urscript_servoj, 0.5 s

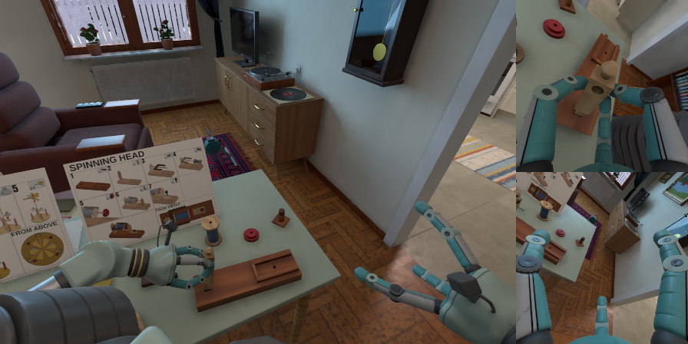R joints 33 26 -32 141 69 -79 117, 433 13 1097, 50 82 -27, 86 -48 15, 142, tips 0 -82 147, 71 41 147, -71 41 147. L joints -52 41 34 124 111 -48 112, 292 374 878, 70 -49 -51, 17 -58 80, 21, tips 0 15 144, 27 -14 147, -10 0 142. Torso joints 401. Base. Head 38 37. Camera 91 55 1450, 63 49 -60, 61 -79 0
servoj([0.5734, 0.4485, -0.5507, 2.4683, 1.2052, -1.3832, 2.0359]) # right
rq_move(0) # right
set_thumb([0.000, -0.082, 0.147]) # right
set_index([0.071, 0.041, 0.147]) # right
set_middle([-0.071, 0.041, 0.147]) # right
servoj([-0.8994, 0.7148, 0.6017, 2.1621, 1.9422, -0.8405, 1.9565]) # left
rq_move(217) # left
set_thumb([0.000, 0.015, 0.144]) # left
set_index([0.027, -0.014, 0.147]) # left
set_middle([-0.010, 0.000, 0.142]) # left
set_torso([0.401])
set_base([0.000, 0.000, 0.0000])
set_head([0.6585, 0.6450])

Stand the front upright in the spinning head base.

servoj([0.5739, 0.4477, -0.5514, 2.4674, 1.2047, -1.3837, 2.0360]) # right
servoj([-0.8883, 0.7136, 0.5903, 2.1506, 1.9370, -0.8375, 1.9497]) # left
rq_move(243) # left
set_thumb([0.000, 0.011, 0.141]) # left
set_index([0.010, -0.001, 0.139]) # left
set_middle([0.000, -0.004, 0.138]) # left
set_base([0.000, 0.000, -0.0001])
